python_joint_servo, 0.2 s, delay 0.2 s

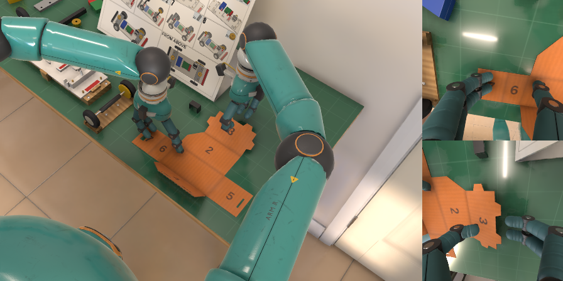R joints 108 34 -76 50 98 -93 53, 608 -92 33, -18 3 -98, 96 -23 -18, 38, tips 0 -29 129, 12 26 130, -12 28 131. L joints 109 47 -84 96 -90 82 -27, 505 79 18, -1 6 -100, -16 -99 -6, 68, tips 0 77 144, 12 -7 147, -12 -8 147. Torso joints 400. Base. Camera 13 -244 869, 52 18 -84, 40 -92 5
right.servo_j([1.881, 0.585, -1.331, 0.871, 1.710, -1.619, 0.924])
right.gripper.move(0.038)
right.move_thumb(0.000, -0.029, 0.129)
right.move_index(0.012, 0.026, 0.130)
right.move_middle(-0.012, 0.028, 0.131)
left.servo_j([1.898, 0.816, -1.469, 1.668, -1.567, 1.439, -0.466])
left.gripper.move(0.068)
left.move_thumb(0.000, 0.077, 0.144)
left.move_index(0.012, -0.007, 0.147)
left.move_middle(-0.012, -0.008, 0.147)
torso.move(0.400)
base.move(0.000, 0.000, 0.000)

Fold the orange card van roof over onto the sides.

right.servo_j([1.841, 0.580, -1.320, 0.834, 1.711, -1.598, 0.879])
right.gripper.move(0.039)
right.move_index(0.012, 0.027, 0.130)
right.move_middle(-0.012, 0.028, 0.130)
left.servo_j([1.896, 0.801, -1.483, 1.659, -1.576, 1.446, -0.459])
left.gripper.move(0.066)
left.move_thumb(0.000, 0.075, 0.145)
left.move_index(0.012, -0.008, 0.147)
